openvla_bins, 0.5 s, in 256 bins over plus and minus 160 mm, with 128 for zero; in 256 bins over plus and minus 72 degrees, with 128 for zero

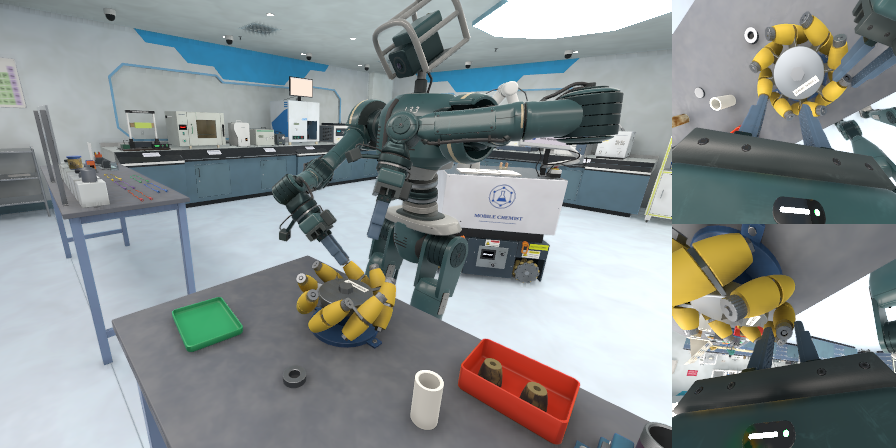R 15 80 754, 62 78 -5, 14 -5 99, 29. L 75 16 637, -28 96 6, 7 -4 100, 45. Base. Camera 424, 3 -95 -31

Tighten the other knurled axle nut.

128 128 128 126 126 128 21 128 128 128 128 128 128 104 128 128 128
